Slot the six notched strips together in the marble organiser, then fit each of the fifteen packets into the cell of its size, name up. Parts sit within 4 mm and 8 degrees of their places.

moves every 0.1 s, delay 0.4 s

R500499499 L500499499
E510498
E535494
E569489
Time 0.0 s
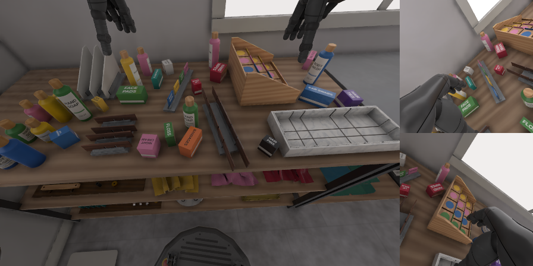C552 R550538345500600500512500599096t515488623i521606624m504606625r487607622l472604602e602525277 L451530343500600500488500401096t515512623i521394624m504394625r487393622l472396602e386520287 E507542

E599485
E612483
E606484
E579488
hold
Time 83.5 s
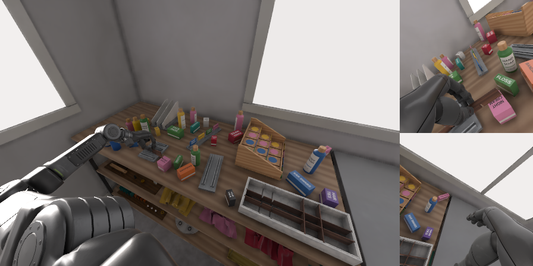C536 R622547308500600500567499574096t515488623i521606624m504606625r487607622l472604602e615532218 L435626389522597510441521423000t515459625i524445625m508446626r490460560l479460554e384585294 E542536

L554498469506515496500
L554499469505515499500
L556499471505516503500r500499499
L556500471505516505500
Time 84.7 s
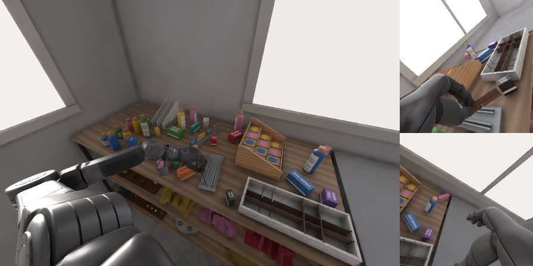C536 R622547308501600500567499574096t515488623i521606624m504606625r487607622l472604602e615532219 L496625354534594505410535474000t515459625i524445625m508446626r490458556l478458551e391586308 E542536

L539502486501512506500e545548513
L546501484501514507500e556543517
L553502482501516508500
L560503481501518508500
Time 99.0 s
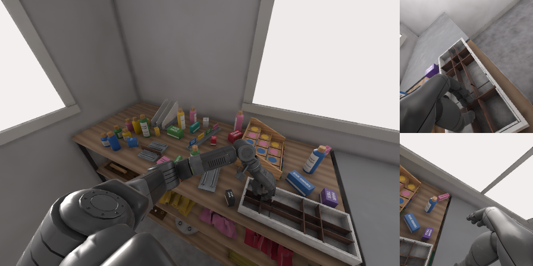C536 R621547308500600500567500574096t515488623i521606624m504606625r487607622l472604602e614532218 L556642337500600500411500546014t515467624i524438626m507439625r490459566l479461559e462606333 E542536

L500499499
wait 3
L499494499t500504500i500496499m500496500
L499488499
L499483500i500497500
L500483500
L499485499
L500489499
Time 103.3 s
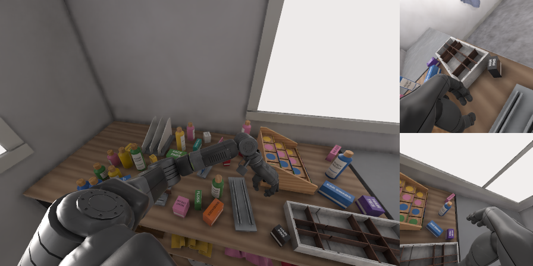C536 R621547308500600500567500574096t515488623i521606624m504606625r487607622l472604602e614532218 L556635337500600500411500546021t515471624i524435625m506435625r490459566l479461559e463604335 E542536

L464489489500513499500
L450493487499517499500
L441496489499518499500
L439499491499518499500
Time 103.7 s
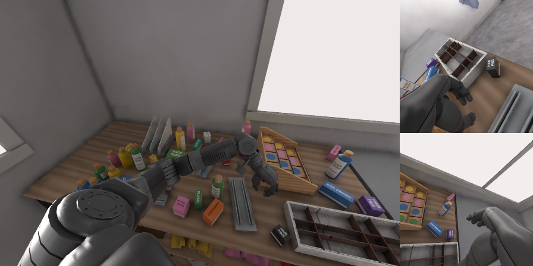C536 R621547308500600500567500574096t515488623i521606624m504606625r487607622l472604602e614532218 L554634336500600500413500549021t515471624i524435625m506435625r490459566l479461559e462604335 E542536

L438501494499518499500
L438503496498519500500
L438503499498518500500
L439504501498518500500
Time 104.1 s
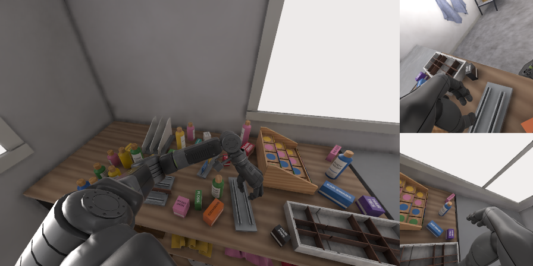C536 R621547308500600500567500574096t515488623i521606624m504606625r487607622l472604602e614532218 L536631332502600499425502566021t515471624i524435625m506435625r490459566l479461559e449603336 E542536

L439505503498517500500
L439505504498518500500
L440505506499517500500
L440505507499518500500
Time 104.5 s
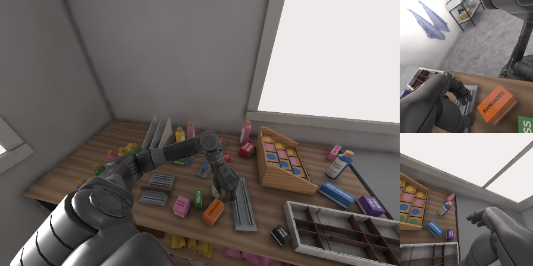C536 R622547308500600500567500574096t515488623i521606624m504606625r487607622l472604602e614532218 L513632331502600497442504581021t515471624i524435625m506435625r490459566l479461559e430598334 E542536

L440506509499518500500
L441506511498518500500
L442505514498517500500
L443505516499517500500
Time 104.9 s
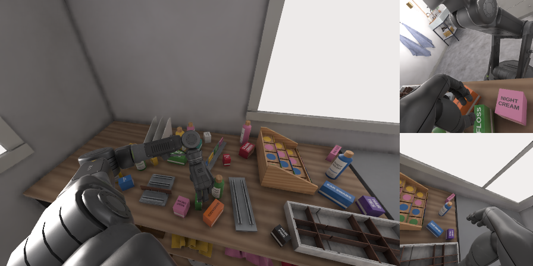C536 R622547308500600500567500574096t515488623i521606624m504606625r487607622l472604602e614532218 L490635333502600495462505592021t515471624i524435625m506435625r490459566l479461559e415589331 E542536

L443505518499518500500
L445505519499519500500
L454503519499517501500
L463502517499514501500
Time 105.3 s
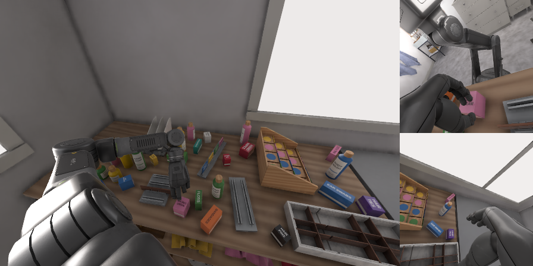C536 R622547308500600500567500574096t515488623i521606624m504606625r487607622l472604602e615532218 L468637338502600492484508598021t515471624i524435625m506435625r490459566l479461559e404577329 E542536

L476501513499510501500
L486500509500507501500
L495499504
hold
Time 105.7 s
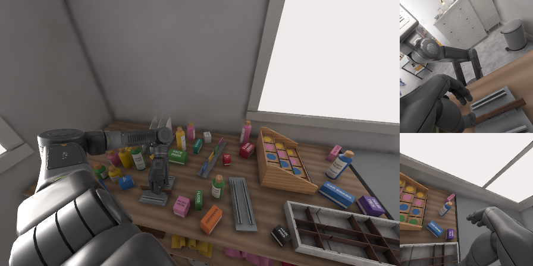C536 R622547308500600500567499574096t515488623i521606624m504606625r487607622l472604602e615532218 L448639345500600491507509599021t515471624i524435625m506435625r490459566l479461559e400567328 E542536

L500499499500500500500
hold
hold
hold
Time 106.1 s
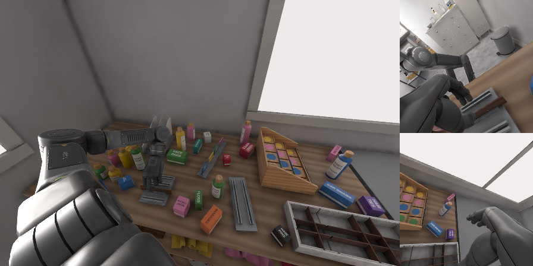C536 R622547308500600500567500574096t515488623i521606624m504606625r487607622l472604602e615532218 L443640348498600490515510598021t515471624i524435625m506435625r490459566l479461559e400568328 E542536

hold
hold
hold
L501499499
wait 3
L501505499
L501511500
L500516500
L500515500
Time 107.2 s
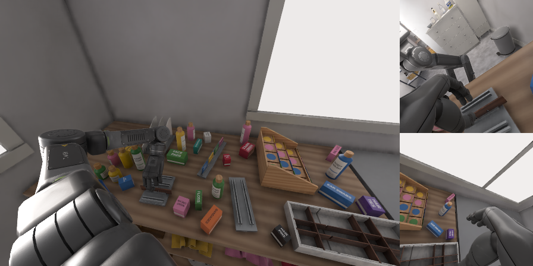C536 R622547308500600500567500574096t515488623i521606624m504606625r487607622l472604602e615532218 L443640348499599490515510598021t515471624i524435625m506435625r490459566l479461559e401568328 E542536

L500512499
L501507499
L500502499501500500500
hold
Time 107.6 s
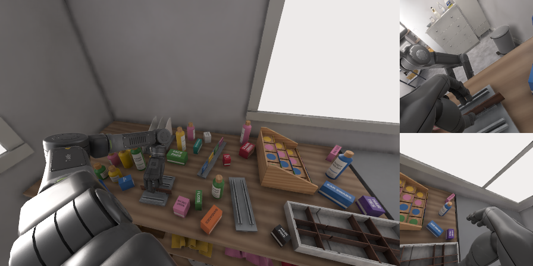C536 R622547308500600500567499574096t515488623i521606624m504606625r487607622l472604602e615532218 L443645349499599490515510598021t515471624i524435625m506435625r490459566l479461559e402572328 E542536

hold
hold
Lt500496500i500505500m500504500
hold
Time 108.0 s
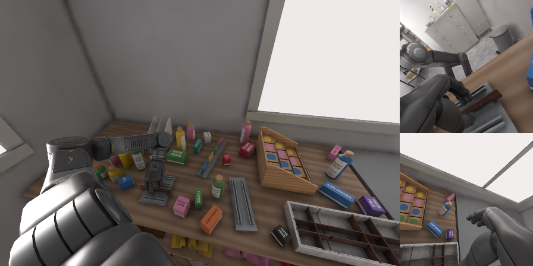C536 R622547308500600500567500574096t515488623i521606624m504606625r487607622l472604602e615532218 L443647349499600491515510598021t515471624i524435625m506435625r490459566l479461559e402574327 E542536

Lt500496500i500505500m500504500
Lt500496500i500505500m500505500
Li500505500
Lt500496500i500505500m500505500
Lt500496500i500506500m500505500
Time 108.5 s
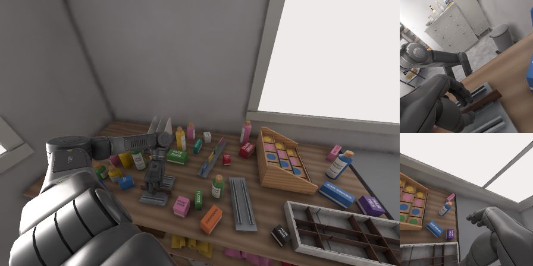C536 R622547308500600500567500574096t515488623i521606624m504606625r487607622l472604602e615532218 L443647349499600491515509598014t515468624i524440625m506438625r490459566l479461559e402573327 E542536

Lt500496500m500505500
Lt500501500i500501499m500505500
Lt501493498i499505498m500502499r500500499
Lt502484494i498508497m500505497r500500497l500500498
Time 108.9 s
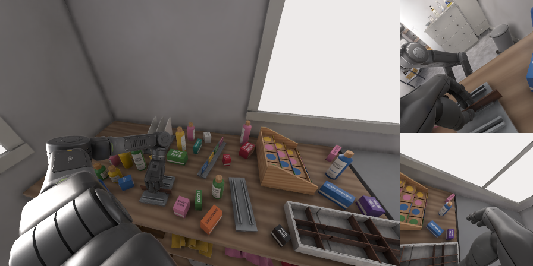C536 R622547308500600500567499574096t515488623i521606624m504606625r487607622l472604602e615532218 L443647349499600491515509598004t515463624i524445626m506444625r490459566l479461559e402573327 E542536

Lt503477491i497510496m499507495l501500497
L500494499r500500497
L500485499i497512495m499509495r500500497l501499497
L504476496500498500500r500500497
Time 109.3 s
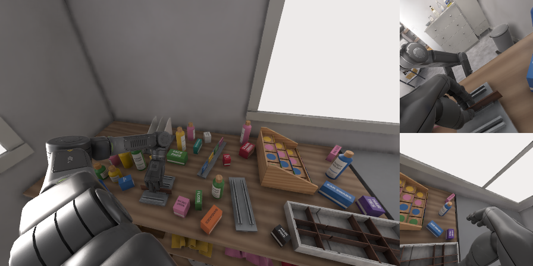C536 R622547308500600500567499574096t515488623i521606624m504606625r487607622l472604602e615532218 L443647349499600491515509598001t515463624i524448626m506447625r490459566l479461559e402573327 E542536

L512470491500493500500r500500497l500500498
L524471484500489500500r500500497l500500498
L537476477500486500500
L548483473500485500500i497511496r500499497l500499498
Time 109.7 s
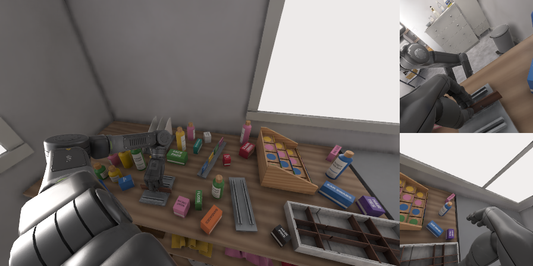C536 R622547308500600500567500574096t515488623i521606624m504606625r487607622l472604602e615532218 L443644349499600491515509598000t515461624i524448626m505447625r490460562l479460555e401572327 E542536

L553487473500485500500
L556490474500485500500
L556492474500485499500r499499499l500499499
L556493476500485499500e518530505
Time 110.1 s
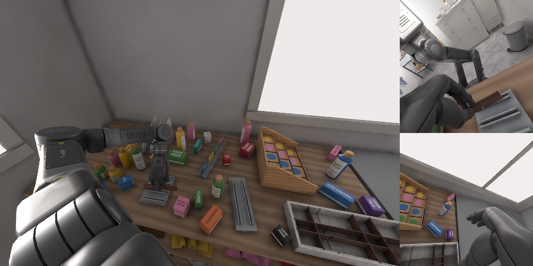C536 R622547308500600500567499574096t515488623i521606624m504606625r487607622l472604602e615532218 L453634342500600491501509600000t515461624i524448626m505447625r491460559l479460553e400566328 E542536

L556494476500485499500
L557495478500485500500
L557496478500485500500
L558496480500485500500
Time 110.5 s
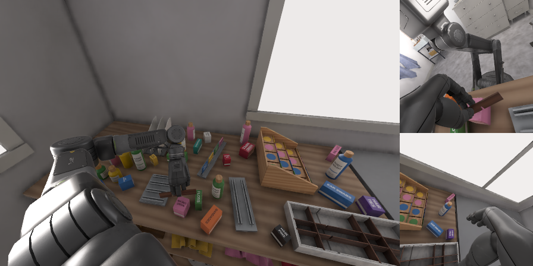C536 R622547308500600500567500574096t515488623i521606624m504606625r487607622l472604602e615532218 L474631333502600491481509598000t515461624i525449626m505447625r490458556l479459551e404575329 E542536

L558496481500485499500
L558497481500486499500
L558497481500486499500
L558498482500486500500
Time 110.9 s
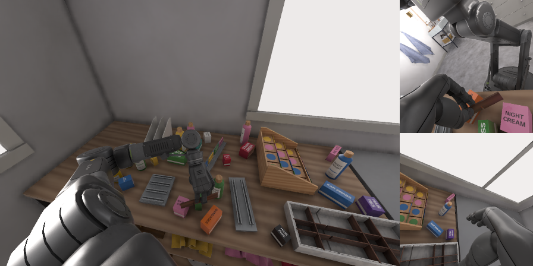C536 R622547308501600500567499574096t515488623i521606624m504606625r487607622l472604602e615532218 L495629325503600491463509592000t515461624i525449626m505447625r490458556l478458551e414588331 E542536

L558498483500485500500
L559498484500485499500
L558498486501485499500i496511495r500499499
L558499486501486499500
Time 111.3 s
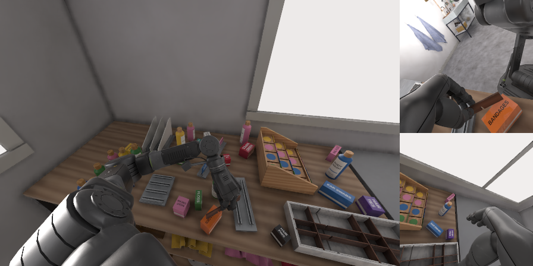C536 R622547308500600500567500574096t515488623i521606624m504606625r487607622l472604602e614532218 L518629318505600492446510584000t515461624i525449626m505447625r490458556l478458551e430599333 E542536

L558500487501486500500
L558500488500486500500
L559500490500485499500
L559501491500485499500
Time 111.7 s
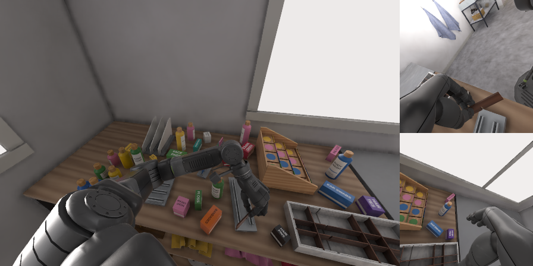C536 R622547308500600500567500574096t515488623i521606624m504606625r487607622l472604602e614532218 L540628312506600493431509572000t514461624i524449626m505447625r490458556l478458551e448605333 E542536

L559502491501485499500
L559502492501485500500
L558503494501485499500
L558504496500485499500
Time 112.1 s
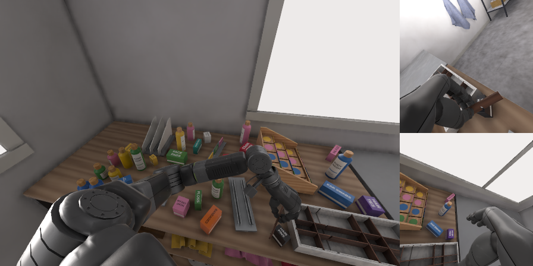C536 R622547308500600500567500574096t515488623i521606624m504606625r487607622l472604602e614532218 L566629308508600494418510556000t514461624i524449626m505447625r490457556l478458551e471608330 E542536

L558506498500484499500
L553508500501485500500
L543511502501486500500
L527513503501490500500
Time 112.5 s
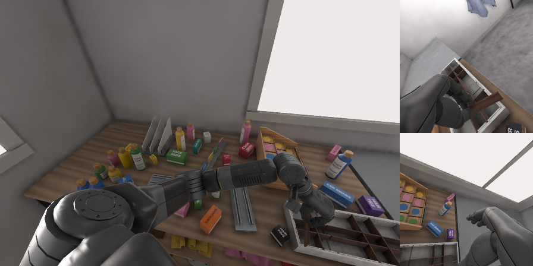C536 R621547308500600500567500574096t515488623i521606624m504606625r487607622l472604602e614532218 L586629305509600496409509541000t514461624i524449626m505447625r490457556l478458551e485607325 E542536

L513514503500494499500
L502512502
L498507501500499499500
L498501501
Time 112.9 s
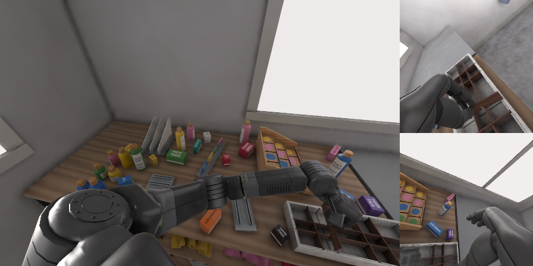C536 R621547308500600500567500574096t515488623i521606624m504606625r487607622l472604602e614532219 L605633305509600498403509524000t514461624i524449626m505447625r490457556l478458551e501603317 E542536

hold
hold
hold
hold
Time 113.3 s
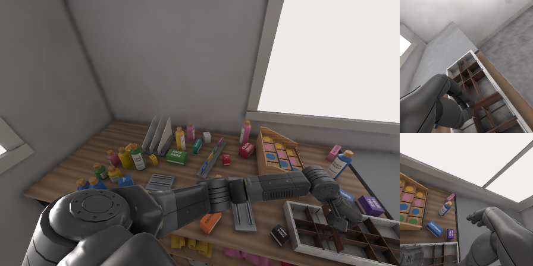C536 R621547308500600500567500574096t515488623i521606624m504606625r487607622l472604602e614532219 L608636305510600498403510521000t514461624i524449626m505447625r490457556l478458551e503604314 E542536

L497499501
hold
L497499501
hold
hold
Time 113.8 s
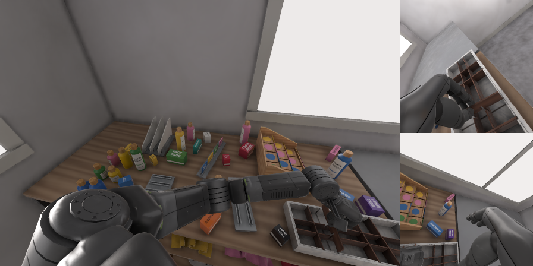C536 R621547308500600500567500574096t515488623i521606624m504606625r487607622l472604602e614532219 L608636306510600498403510521000t514461624i524449626m505447625r490457556l478458551e503604315 E542536

hold
L498498500500498501500
L498497500500494502500
L498497499500493502500
L498498499500495501500
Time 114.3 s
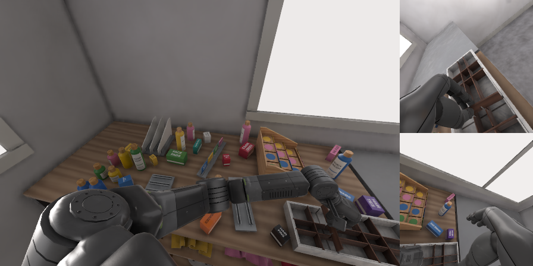C536 R621547308500600500567500574096t515488623i521606624m504606625r487607622l472604602e614532219 L607637306510600498403510521000t514461624i524449626m505447625r490457556l478458551e503604315 E542536

L499500499501498500500
L499501499502499499500t503479491i497512495m500508496
L499502498502500499500
L499503498502500499500
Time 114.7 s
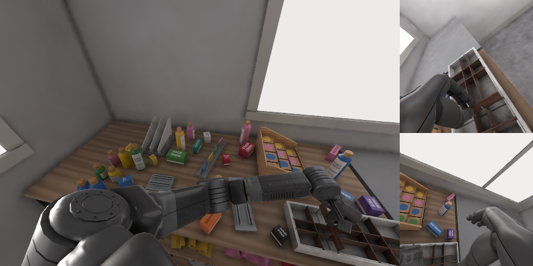C536 R621547308500600500567500574096t515488623i521606624m504606625r487607622l472604602e614532219 L607636306508600498401508514000t514461624i524449626m505447625r490457556l478458551e503604314 E542536

hold
L499502499500501500500
L499501499
L499501499498502501500
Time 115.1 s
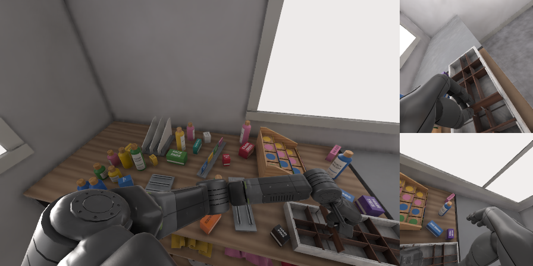C536 R621547308500600500567500574096t515488623i521606624m504606625r487607622l472604602e614532219 L607637306508600501401508513000t514461624i524449626m505447625r490457556l478458551e503605314 E542536

L500501500497502501500
L500502501497502501500
L499503501497501500500
L498504501498499500500
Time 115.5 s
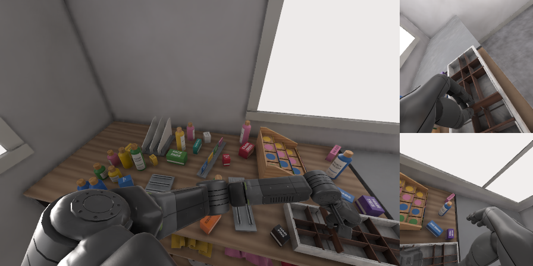C536 R621547308500600500567500574096t515488623i521606624m504606625r487607622l472604602e614532219 L607638305508600501401508514000t514461624i524449626m505447625r490457556l478458551e503605314 E542536

L498504501
hold
hold
hold
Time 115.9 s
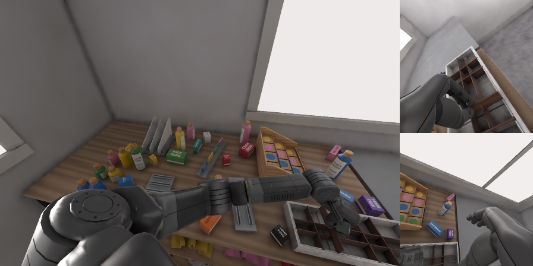C536 R621547308500600500567500574096t515488623i521606624m504606625r487607622l472604602e614532219 L608639305507600497402508516000t514461624i524448626m505447625r490457556l478458551e504605314 E542536

L498501501
L498503501
L498505501
L498506500
L498506500
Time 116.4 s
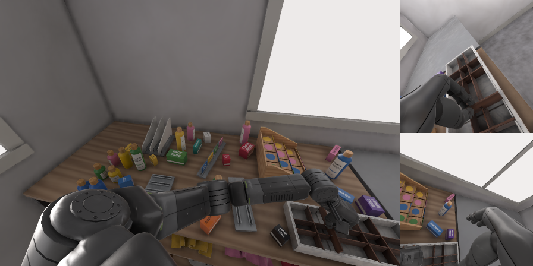C536 R621547308500600500567500574096t515488623i521606624m504606625r487607622l472604602e614532219 L608640306507600496401508515000t514461624i524448626m505447625r490457556l478458551e504605313 E542536

L498505499
L498505500t503480492i496513494e500498503
Le500497504
L499502500
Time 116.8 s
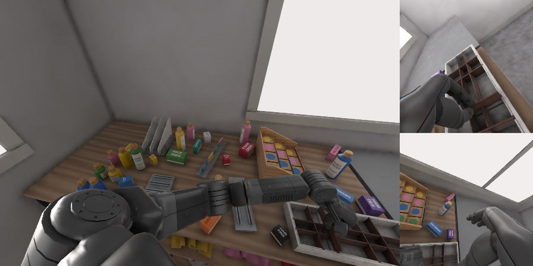C536 R621547308500600500567500574096t515488623i521606624m504606625r487607622l472604602e614532219 L607641306507600496401508515000t514461624i524448626m505447625r490457556l478458551e503606313 E542536

hold
hold
L498500500
Lt502489497i499506498m500504498
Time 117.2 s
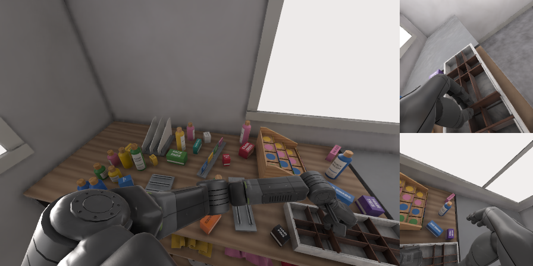C536 R621547308500600500567500574096t515488623i521606624m504606625r487607622l472604602e614532219 L607643306507600496401508515000t514461624i523448626m505447625r490457556l478458551e503605314 E542536

Lt500501500i500501500m500501500
Li500499500m500499500
Lt500501500i499499500m500498500
Lt500501500i500498500m500497500
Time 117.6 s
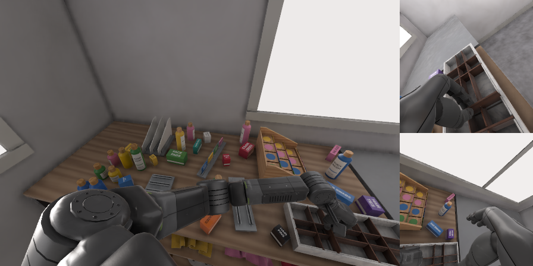C536 R621547308500600500567500574096t515488623i521606624m504606625r487607622l472604602e614532219 L607643306507600496401508515000t514461624i523448626m505447625r490457556l478458551e503605314 E542536

Lt500502500i500497500m500497500
Lt501505499i500493499m500494500r500500503l500501503
Lt501504500m501493501r500501503
Lt501502500i501495500m501493501r500502507l500502506
Lr500501504
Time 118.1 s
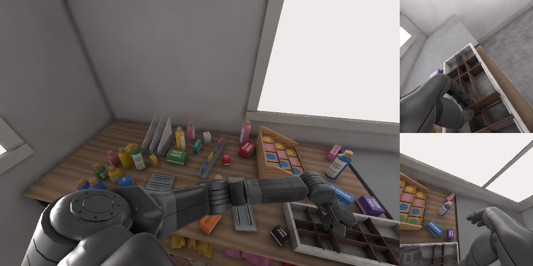C536 R621547308500600500567500574096t515488623i521606624m504606625r487607622l472604602e614532219 L607643306507600496401508515004t514464624i523446626m505445625r490457556l478458551e503605314 E542536

L499497500500501501500r500500504l500500503
L499495499501502502500m501498501r500500502l501500502
L500493499502503503500m501500500r500500502e506489505
L499492500502503503500m500502500r500500502e506488507
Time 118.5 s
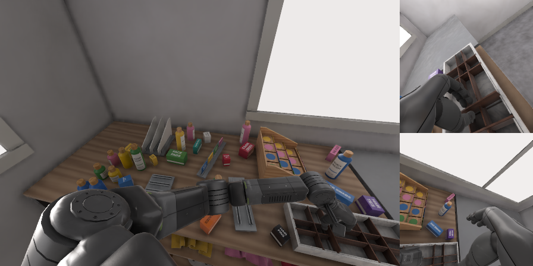C536 R621547308500600500567500574096t515488623i521606624m504606625r487607622l472604602e614532219 L607643306507600496401508515014t514468624i523440625m506439625r490459560l478460555e503605314 E542536

L497492501502503503500m499503500l500500501e504489507
L495493501501503503500r500501501e501492505
L495494501501503502500r500501501e502492505
L494495501
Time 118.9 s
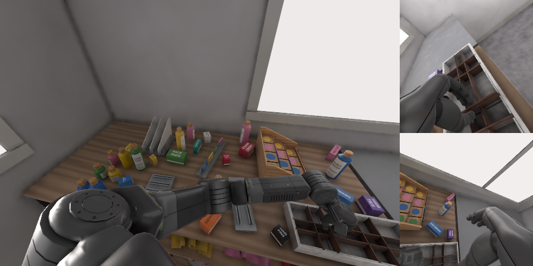C536 R621547308500600500567500574096t515488623i521606624m504606625r487607622l472604602e614532219 L607642305505600497402505517015t515468624i524439626m507436626r490459564l479461558e504603314 E542536

L493497501501501501500
L492498501
L494500501
L496501501
